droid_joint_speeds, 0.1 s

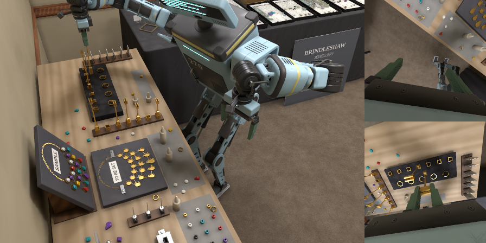R joints 151 66 -101 93 -76 107 -131, 479 -431 282, 2 1 -100, -35 -93 -1, 24. L joints 21 111 27 112 117 -99 30, 382 428 290, 0 0 -100, 0 -100 0, 110. Torso joints 394. Base. Camera 1048 871 1033, -50 -54 -68, -74 67 2

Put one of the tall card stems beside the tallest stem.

[-0.22, 0.13, -0.04, -0.05, -0.17, -0.21, -0.22, 1.00, 0.00, 0.00, 0.00, 0.00, 0.00, 0.00, 0.00, 0.00, 0.000, 0.000, 0.000, 0.00]
